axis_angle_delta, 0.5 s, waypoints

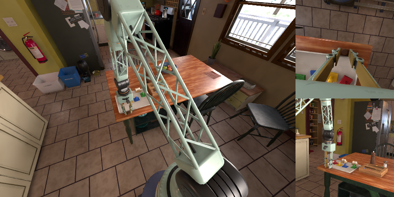R 705 119 30, 0 0 -100, 1 100 0, 38. Camera 55 180 838, 65 -26 -71, -37 -93 0

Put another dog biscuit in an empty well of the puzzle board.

position: -0.1 0.0 0.0; rotation: 0.24 -0.92 0.30 0.1; gripper: 2.3
